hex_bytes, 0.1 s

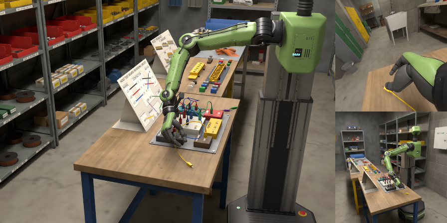R 68 770 1463, 61 68 -41, -65 13 -75, 13, tips 15 27 124, 15 67 125, 6 43 74, -10 40 66. Base. Camera 1676, 0 40 92, 100 -1 0

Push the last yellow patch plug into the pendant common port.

7817D683B7B9837841DAF800800800800800800800800800800800800800800800
